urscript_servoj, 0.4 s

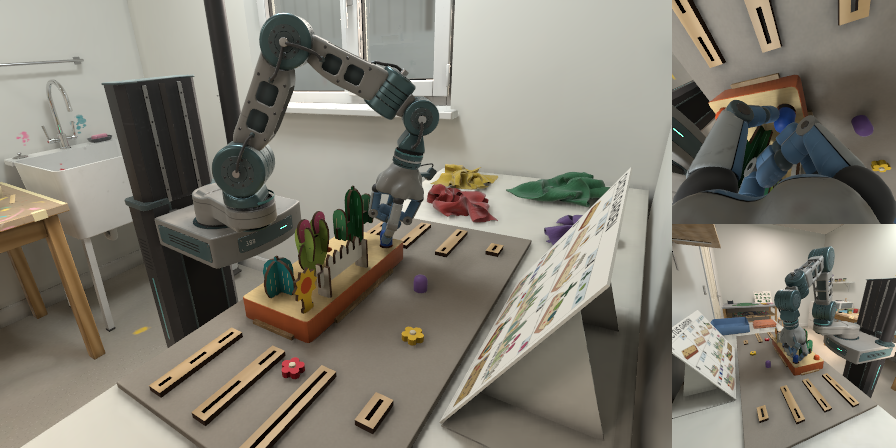R joints 12 -47 20 109 -1 67 92, 467 138 90, -22 -15 -97, 55 -83 0, 24, tips 0 -22 158, -23 0 96, 0 21 158, 17 0 125. Torso joints 546. Base. Camera 936 -580 477, -60 70 -39, 77 63 -6
servoj([0.2101, -0.8174, 0.3405, 1.9021, -0.0110, 1.1639, 1.6005])
rq_move(217)
set_thumb([0.000, -0.022, 0.158])
set_index([-0.023, 0.000, 0.096])
set_middle([0.000, 0.021, 0.158])
set_ring([0.017, 0.000, 0.125])
set_torso([0.546])
set_base([0.000, 0.000, 0.0000])

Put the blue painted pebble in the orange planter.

servoj([0.2127, -0.8345, 0.3441, 1.9353, 0.0041, 1.1163, 1.6037])
rq_move(241)
set_thumb([0.000, -0.017, 0.156])
set_index([-0.023, 0.000, 0.099])
set_middle([0.000, 0.013, 0.155])
set_ring([0.020, 0.000, 0.121])
set_base([0.000, 0.000, -0.0002])
